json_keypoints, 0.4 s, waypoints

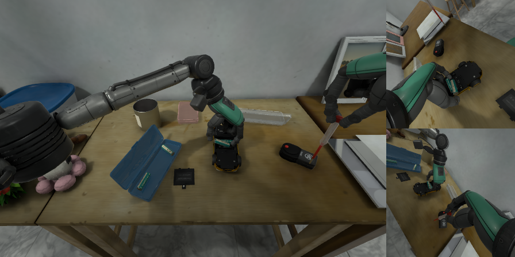R 479 -230 224, 2 -1 -100, 85 52 1, 3, tips 14 38 124, 23 56 125, 6 57 125, -10 43 56, -22 42 51. L 579 -43 57, 1 15 -99, 6 99 15, 35, tips 15 -12 124, 15 -80 126, 6 -44 65, -10 -42 57, -22 -41 52. Base. Head 5 25. Camera 223 7 417, 74 7 -67, 8 -100 -2
{"right": {"points": [476.6, -229.1, 344.3, 468.9, -236.3, 224.2, 488.3, -224.4, 224.4], "thumb": [14.4, 38.5, 124.3], "index": [23.3, 55.6, 125.4], "middle": [6.0, 56.8, 125.3], "ring": [-10.3, 42.7, 56.2], "little": [-21.9, 41.9, 51.3]}, "left": {"points": [577.8, -60.8, 175.6, 580.6, -16.3, 60.9, 577.3, -70.2, 52.9], "thumb": [14.8, -12.4, 124.1], "index": [15.3, -80.2, 125.7], "middle": [6.3, -43.9, 65.2], "ring": [-10.0, -42.4, 57.3], "little": [-22.1, -41.3, 51.9]}, "base": [0.0, 0.0, 0.000], "head": [0.081, 0.429]}

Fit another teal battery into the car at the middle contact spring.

{"right": {"points": [476.7, -229.1, 344.3, 470.1, -235.6, 224.3, 487.1, -225.1, 224.4], "thumb": [16.3, 49.2, 120.5], "index": [22.4, 49.2, 123.3], "middle": [6.4, 53.0, 123.3], "ring": [-10.6, 42.2, 55.7], "little": [-21.2, 41.0, 52.0]}, "left": {"points": [577.3, -61.2, 188.1, 580.1, -16.7, 73.4, 576.8, -70.6, 65.4], "thumb": [15.4, -12.7, 124.2], "index": [15.3, -80.4, 125.7], "middle": [6.3, -43.5, 73.0], "ring": [-10.0, -40.3, 64.8], "little": [-20.8, -39.5, 58.2]}, "base": [0.0, 0.1, 0.000], "head": [0.078, 0.429]}
